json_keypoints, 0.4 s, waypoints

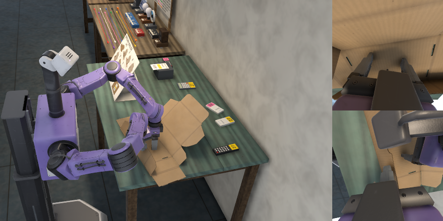R 432 -30 63, 14 20 -97, 96 21 19, 0. L 507 53 15, 1 0 -100, -9 -100 0, 80. Base. Camera 176 -1279 1229, 23 78 -59, 97 -23 7
{"right": {"points": [414.9, -53.9, 179.1, 422.5, -31.9, 60.9, 441.7, -27.7, 64.7]}, "left": {"points": [506.6, 52.8, 134.8, 503.1, 3.0, 14.8, 511.8, 102.4, 14.8]}, "base": [0.0, 0.0, 0.000]}

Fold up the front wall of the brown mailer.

{"right": {"points": [422.3, -53.5, 174.3, 431.5, -29.7, 56.6, 450.9, -25.6, 60.7]}, "left": {"points": [507.2, 54.0, 121.9, 502.6, 4.5, 1.8, 511.5, 104.2, 2.0]}, "base": [-0.1, 0.0, 0.000]}
